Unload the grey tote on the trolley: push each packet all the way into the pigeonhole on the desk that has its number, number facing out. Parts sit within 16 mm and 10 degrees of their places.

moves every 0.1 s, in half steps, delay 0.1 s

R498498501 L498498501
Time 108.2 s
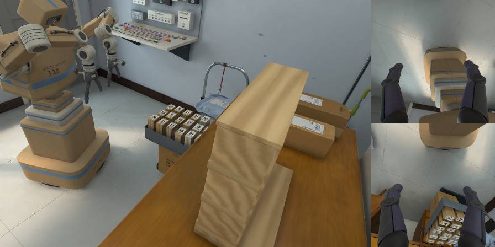C534 R387652522500600500518500598126t500426646i500574647e354568480 L398656583500600500482500402126t500575646i500426647e385571634

R498494501 L498494501
R498484501e508502497 L498484501e504496499
R498470501e511498496 L498470501e504488499
R497458499499500498500e509488497 L498458501499500498500e502476499
R496448499e506478500 L496448501e499470498
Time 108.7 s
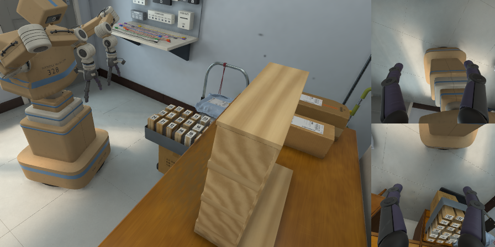C534 R387649522500600500518500598126t500426646i500574647e355567479 L398653583500600500482500402126t500575646i500426647e385569634

R498442501e503470503 L497442499e497462497
R498448501e504470505 L497448499e498462494
R498454501e504470505 L498454501e498464494
R498454501e502468506 L498454501e499464496
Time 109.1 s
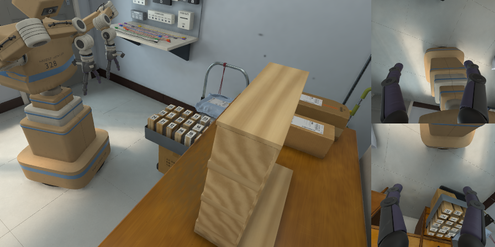C534 R387638522501600500518500598126t500426646i500574647e355561479 L398643583501600500482500402126t500575646i500426647e384562634

R498452501e499462504 L498452501e499462496
R496454499e497460505 L496454501e498462494
R498452501e497458505 L498452501e498462494
R498454501e497460505 L498454501e498464494
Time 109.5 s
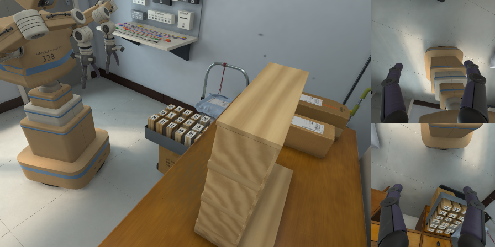C534 R387629522501600500518500598126t500426646i500574647e355553480 L398634583500600500482500402126t500575646i500426647e383553634

R498456501e497460505 L498456501e498464494
R496458501e497460505 L498458501e499466496
R498456501e497460505 L498456501e499464496
R498456501e497460505 L498456501e501466496
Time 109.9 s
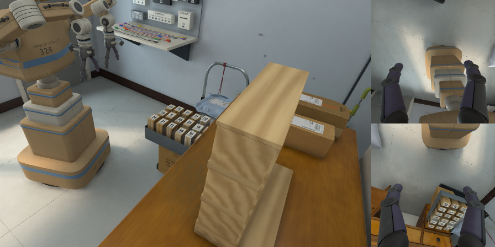C534 R387620522500600500518500598126t500426646i500574647e354545480 L398625583500600500482500402126t500575646i500426647e383546634

R497456499e499460504 L496456501e500466494
R498460501e499462504 L496458499e501468496
R498464501e501464504 L498464501e503472495
R496476501e503474503 L498476501e504484494
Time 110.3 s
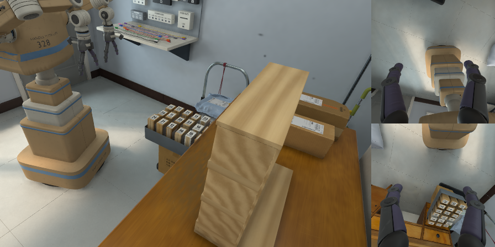C534 R387612522501600500518500598126t500426646i500574647e353536481 L398616583500600500482500402126t500575646i500426647e383538634

R498488501501500502500
L498496501501500502500
R497498499500500500500 L498498501
hold
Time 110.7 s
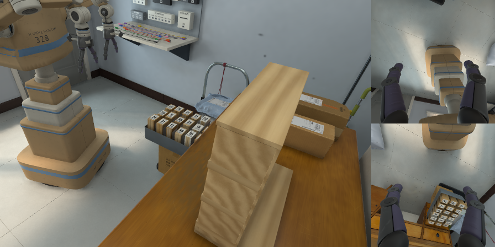C534 R387609522499600500518500598126t500426646i500574647e354533481 L398614583500600500482500402126t500575646i500426647e383536633

hold
R492498488e495494491 L498502494495496504500
R486502477e487486479 L500510487489490510500e504506505
R484504472e483484474 L501518478484484516500e503508509
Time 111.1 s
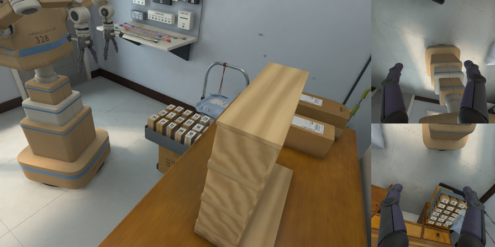C534 R387609521500600500518500598126t500426646i500574647e353532480 L398614583499600499483499402126t500575646i500426647e383536633

R483502470e482484477 L504520475481480519500e506514511
R483502470e482484477 L504520475480478522500e507520515
R483502470e480484479 L506520475478476522500e512528517
R484502472e481484481 L506518475479476524500e515538518
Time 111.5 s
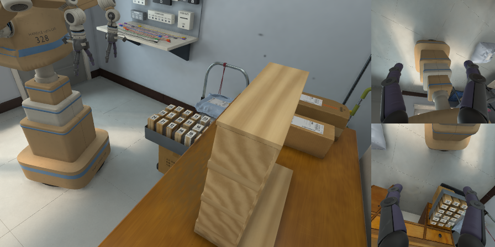C534 R383611514500600500518500598126t500426646i500574647e348528474 L399619577485598484499484401126t500575646i500426647e385540637

R484502472e481486481 L505516477479476524500
R482504472e485492480 L505514477479474524500
R482504470 L506512479481474525500
R483502470 L504508482481476525500
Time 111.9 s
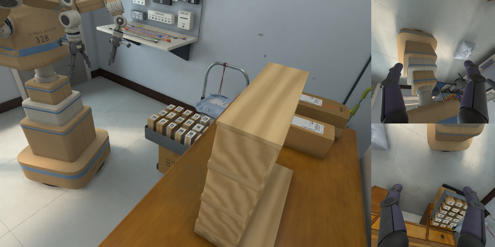C534 R381612509500600500518500598126t500426646i500574647e345526470 L400622572474591469518473405126t500575646i500426647e387547640

R486502471 L504506482481476525500
R484504472 L504506482481476525500
R484504472 L504504482482476527500
R484504472 L505502484484476527500
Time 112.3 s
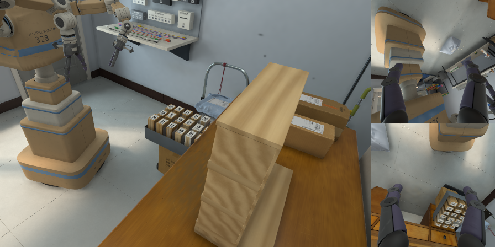C534 R377613502500600500518500598126t500426646i500574647e341527463 L401624567463579450542466416126t500575646i500426647e389558644

R484504472 L505500484484476527500
R483504470 L505498484484476529500
R484502472 L505496484482476529500
R484502472 L506496485482476529500
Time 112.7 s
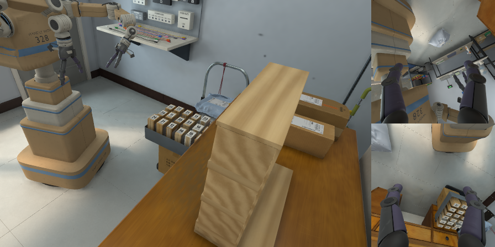C534 R375614496500600500518500598126t500426646i500574647e338528459 L402624563459566438559468426126t500575646i500426647e390565646

R484502472 L506494485484476529500
R483504470 L508492485485476530500
R484504472 L508490485484478529500
R484504472 L508490487484478529500
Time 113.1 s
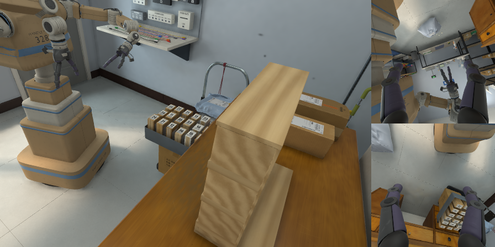C534 R372616490500600500518500598126t500426646i500574647e335529454 L404623559458550424577475442126t500575646i500426647e389575649

R485502475e485502486 L508488487485476530500
R490500484 L509488489486476532500
R494498496 L511488488485478530500
L511488490485478530500
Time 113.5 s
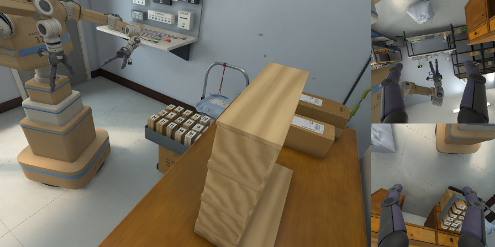C534 R370617485500600500518500598126t500426646i500574647e331530450 L407621556463533413589488457126t500575646i500426647e387584652

L512486492487478530500
L515486495488478532500
L518486496488478532500
L516488497488478532500
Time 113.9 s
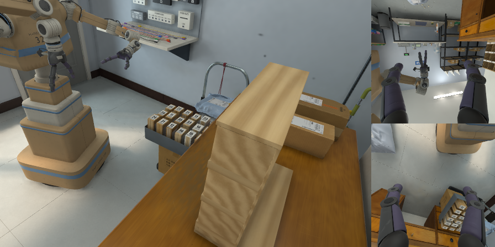C534 R370617485500600500518500598126t500426646i500574647e331530450 L411618554472516405596508473126t500575646i500426647e382595654

L516488497488478532500
L516488499488478532500
L517488501487478530500
L516488503487478530500
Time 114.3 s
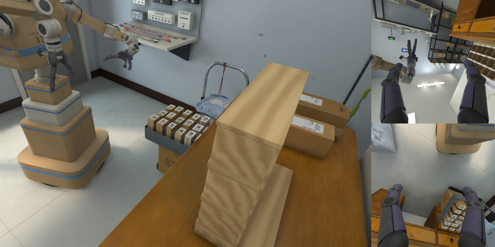C534 R370617485500600500518500598126t500426646i500574647e331530450 L415616553484504401595526486126t500575646i500426647e378602656

L518488504488478532500
L518488504488478532500
L516490505488478532500
L515490506488478532500
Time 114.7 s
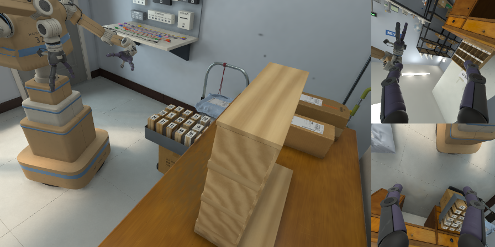C534 R370617485500600500518500598126t500426646i500574647e331530450 L419614553499494400589546497126t500575646i500426647e372611657

L513490506486478532500
L511488509486478532500
L511488509488478532500
L511488509488480532500
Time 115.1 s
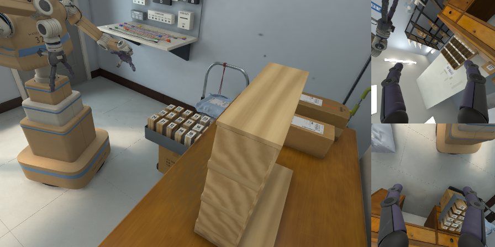C534 R370617485500600500518500598126t500426646i500574647e331530450 L423612555517487402575566504126t500575646i500426647e364619658

L510488511488478532500
L510486511487478530500
L511484513487478530500
L511484515487478530500
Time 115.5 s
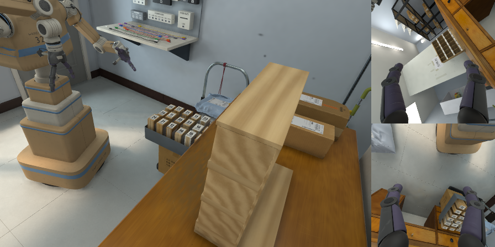C534 R370617485500600500518500598126t500426646i500574647e331530450 L427609557537485408555583509126t500575646i500426647e355626656

L510484516488478532500
L508484516488478532500
L508482516487478530500
L508482518488478532500
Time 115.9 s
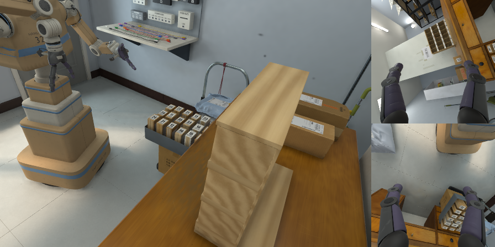C534 R370617485500600500518500598126t500426646i500574647e331530450 L429607561553488416534594508126t500575646i500426647e350630654

L508480518488478532500
R498498501 L504482518489480531500
L503484516488480527500
L503486514491484522500
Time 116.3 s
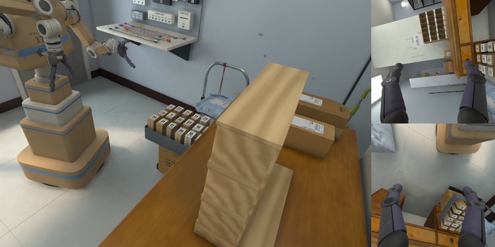C534 R370617485500600500518500598126t500426646i500574647e331530450 L431604564566494425514599504126t500575646i500426647e347632651

L501488510495488516500
L500492506497494510500
hold
hold
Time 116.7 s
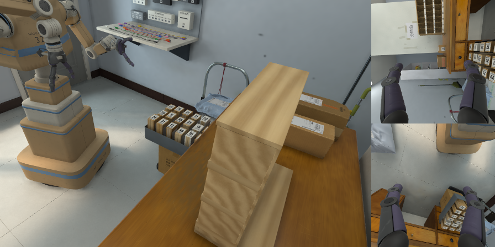C534 R370617485500600500518500598126t500426646i500574647e331530450 L432602566572499431500600499126t500575646i500426647e346633648

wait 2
L496496501
R496494501 L496494501
hold
L496496501
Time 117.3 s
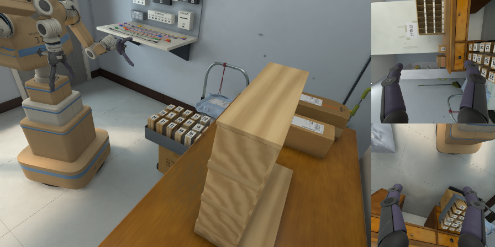C534 R369616485500600500518500598126t500426646i500574647e331530450 L432602566572499431501600500126t500575646i500426647e346633648

hold
hold
hold
B503496498
B509489496
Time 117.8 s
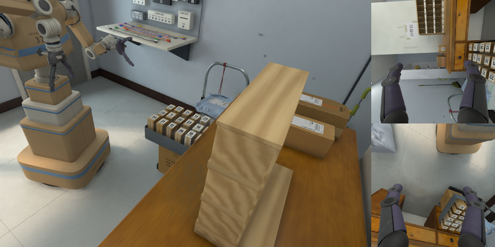C534 R369616485500600500518500598126t500426646i500574647e331530450 L432602566572499431501600499126t500575646i500426647e346633648

B516480493
B522472489
B528465486
B532459484
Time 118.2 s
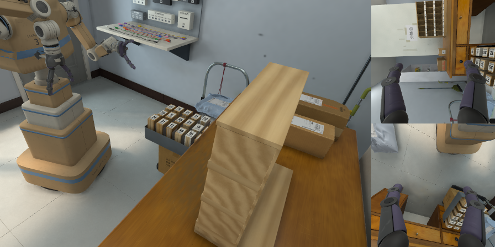C534 R373616470500600500521500598126t500426646i500574647e334530437 L438602550570499429501600499126t500575646i500426647e355633634

B537452481
B540448480
B543444478
B544443478
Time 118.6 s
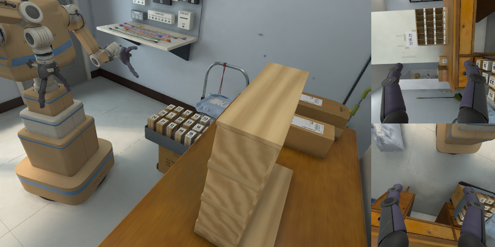C534 R379616447500600500526500597126t500426646i500574647e337530418 L447602523567499425501600499126t500575646i500426647e366633615

B544443478
B543444478
B541447479
L497496505500500500500 B540449480
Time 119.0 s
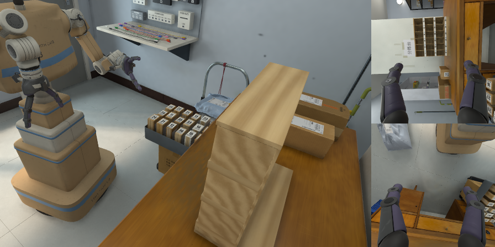C534 R384616415500600500532500595126t500426646i500574647e340530390 L457602487562499421501600499126t500575646i500426647e382633584

B535455483
B530462485
B524469488
L497496505 B519476491
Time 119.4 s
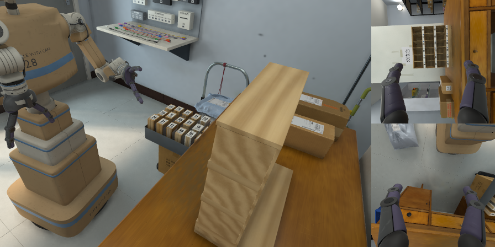C534 R386616389500600500537500593126t500426646i500574647e342530363 L464602457558500418500600500126t500575646i500426647e395633555

B512484494
B506492497
B504498498
B509500498
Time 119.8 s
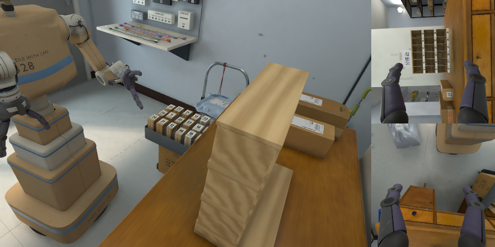C534 R387616383500600500538500593126t500426646i500574647e342530357 L465602450557500418500600500126t500575646i500426647e397633549

B516499496
B523497494
B530497491
B535496490
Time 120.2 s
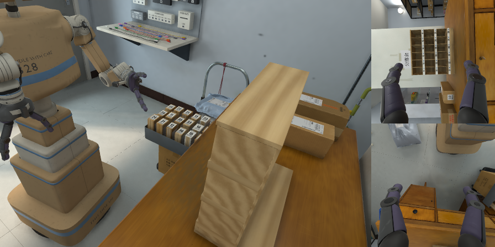C534 R393616378500600500539500592126t500426646i500574647e349530353 L472602443555500417500600500126t500575646i500426647e407633543

B540496489
B545495488
B547494486
B548494486
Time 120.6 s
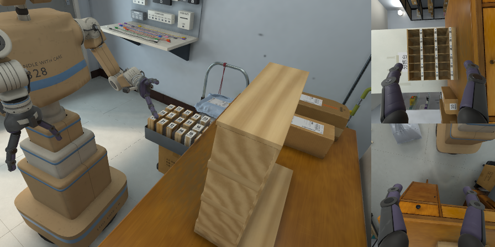C534 R404616369500600500542500591126t500426646i500574647e357530346 L485602432553500415500600500126t500575646i500426647e420633535

B549494486
B548494487
B547495487
B544495488
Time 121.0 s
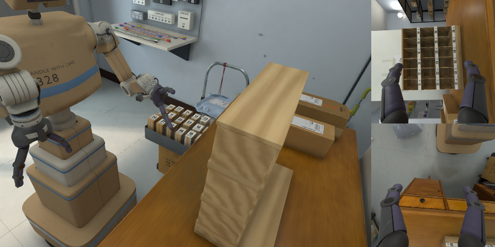C534 R418616355500600500546500589126t500426646i500574647e371530333 L502602414549500413500600500126t500575646i500426647e444633518

B541495489
B535496490
B529497491
B522498494
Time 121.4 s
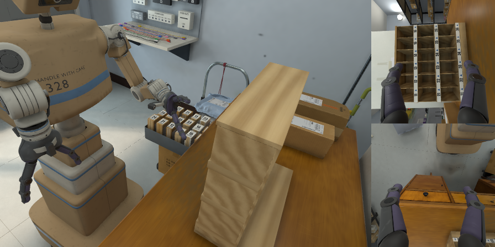C534 R428616345500600500549500587126t500426646i500574647e380530325 L513602402546500411500600500126t500575646i500426647e458633508

B515498496
hold
hold
hold
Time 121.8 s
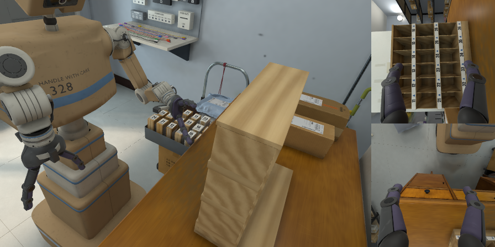C534 R430616342500600500549500587126t500426646i500574647e382530322 L515602399546499411500600500126t500575646i500426647e461633505

hold
hold
hold
hold
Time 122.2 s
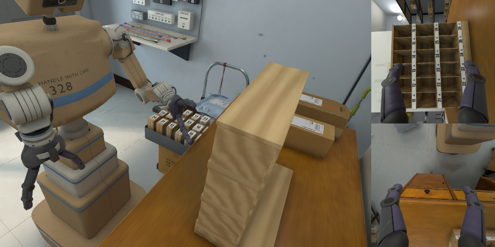C534 R430616343500600500549500587126t500426646i500574647e382530322 L516602399546500411500600500126t500575646i500426647e461633505

L495510523497498505500t500498500i500502500
L493524547494496513500t500488500i500512500
L490536571489492518500t500488500i500512500
L491542585487490523500t500490500i500511500
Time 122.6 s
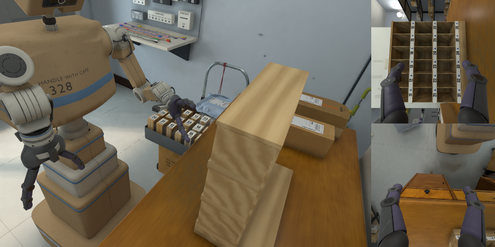C534 R430616343500600500549500587126t500426646i500574647e382530322 L514607407548500412493600496112t500564646i500436647e456635512

L494548599484488529500t500493500i500511500
L495548603485488530500t500494500i500511500
L498548606484488533500t500495500i500511500
L500546606484486533500t500494500i500510500
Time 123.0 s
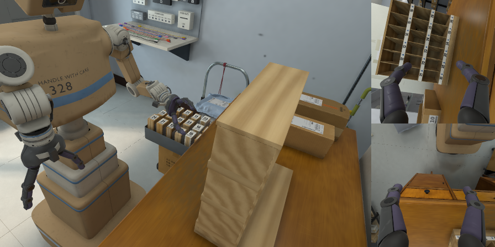C534 R430616343500600500549500587126t500426646i500574647e382530322 L514616425554502416475596486093t500557646i500447647e446635525

L504544604484486533500t500493500i500504500
L506542606484488535500t500492500i500504500
L513538606486488534500i500500499
L518536604487488536500i500513499
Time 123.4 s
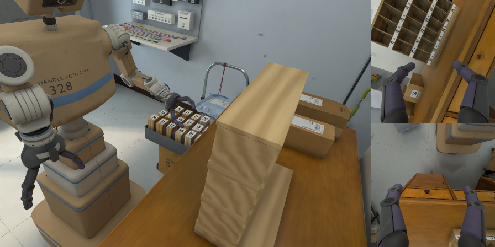C534 R430616343500600500549500587126t500426646i500574647e382530322 L515625447560507420454585473078t500549646i500454647e435629542

L524534602488488538500t500500499i500502500
L531532597489490537500t500498499
L537528589491490537500t500498500
L543524589492488539500
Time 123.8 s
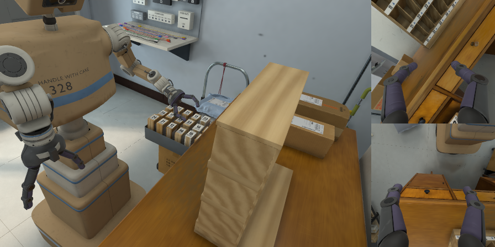C534 R430616343500600500549500587126t500426646i500574647e382530322 L521634469563519424434565462072t500546646i500457647e433617557

L547520583491486537500
L553520581493484536500
L557520576493484536500
L559522575493482536500
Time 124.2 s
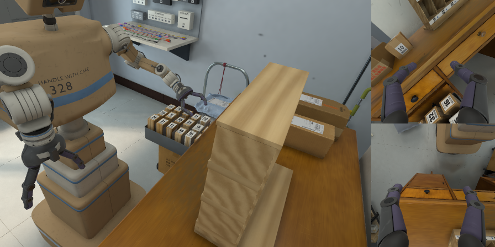C534 R430616343500600500549500587126t500426646i500574647e382530322 L531638485563530429425547453072t500545646i500456647e437611562

L560524571493482536500
L560528571493482536500
L560536572495480535500
L556544572497478535500
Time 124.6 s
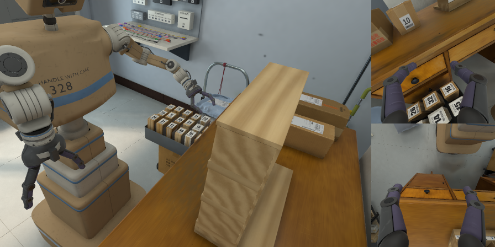C534 R430616343500600500549500587126t500426646i500574647e382530322 L545646502562544435423521440072t500545646i500456647e449605563

L552550573500478532500
L552556579502476531500
L547560581503474528500
L542562581505472526500
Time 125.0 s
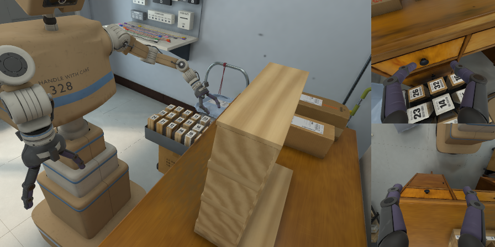C534 R430616343500600500549500587126t500426646i500574647e382530322 L555657515561556443429506430072t500545646i500456647e457603561

L538566574508472523500
L534566569511472520500
L525560549512476517500
L518548530511480513500
